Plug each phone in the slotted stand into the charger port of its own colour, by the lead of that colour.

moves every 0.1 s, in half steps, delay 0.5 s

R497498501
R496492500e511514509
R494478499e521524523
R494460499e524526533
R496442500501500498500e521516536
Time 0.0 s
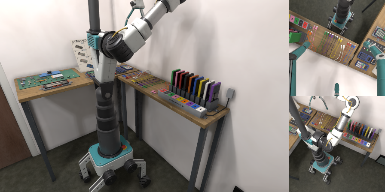C528 R489532555500600500444500583175t500404700i583548700m417548700e537476480

R496434500e514504533
R496436500e508494526
R497446501e506490520
R499452502e507488519
R499462502e510490518
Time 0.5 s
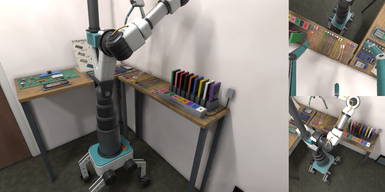C528 R489527555500600500444500583175t500404700i583548700m417548700e540479484

R499476502e510502518
hold
hold
hold
R496496500500500500500
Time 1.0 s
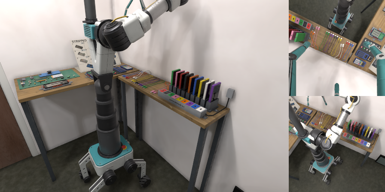C528 R489515555500600500444500583175t500404700i583548700m417548700e541477489

hold
hold
B498500501
B489502503
B476504507
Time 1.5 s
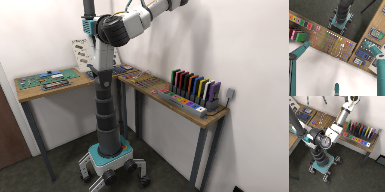C528 R489514555500600500444500583175t500404700i583548700m417548700e542478490

B463505511
B453506514
B444508516
B439508518
B437508519
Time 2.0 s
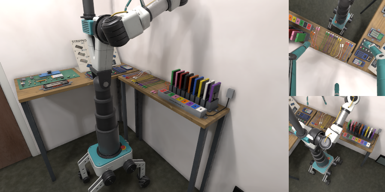C528 R485514554500600500443500582175t500404700i583548700m417548700e537478490

B439507518
B443507517
B450506515
B459506512
B471504508
